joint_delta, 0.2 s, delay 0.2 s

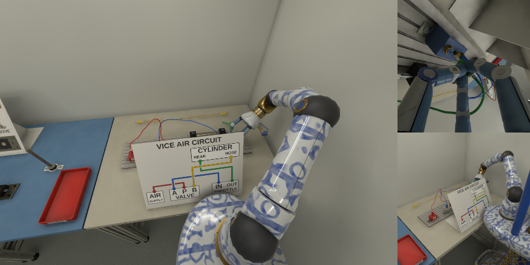R joints 46 53 27 80 13 84 -136, 485 -99 115, -22 70 -68, -22 64 73, 1, tips 0 -4 143, 10 4 145, -11 4 145. Torso joints 575. Base. Head -8 50. Camera 16 140 735, 64 -9 -77, -14 -99 0

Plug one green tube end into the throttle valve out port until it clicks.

R500504498500497494497499t500508495i481492488m519492488 B500500500 E500500
